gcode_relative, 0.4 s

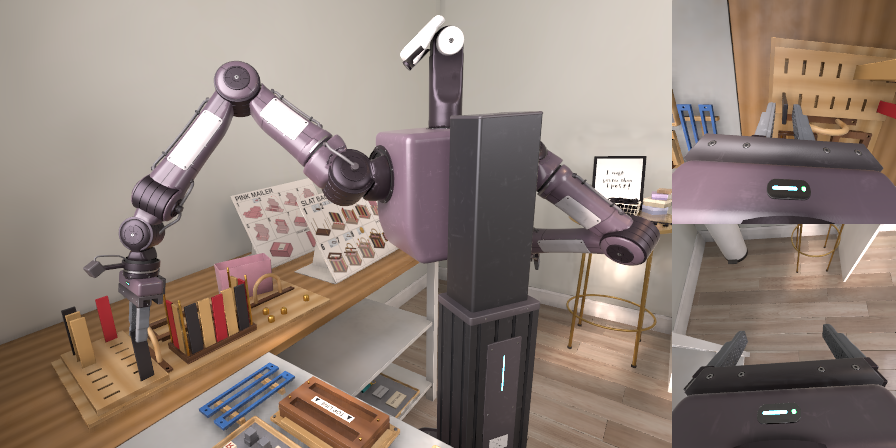R 322 -477 -5, 40 -55 -73, -81 -59 0, 110. L 91 687 130, -11 20 -97, 88 47 0, 24. Base. Camera -721 499 542, 92 -28 -27, -31 -95 -6

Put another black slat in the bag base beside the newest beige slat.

T2 G91 G1 X0.7 Y-0.4 Z0.1 A0.0 B0.0 C0.0 S0.0
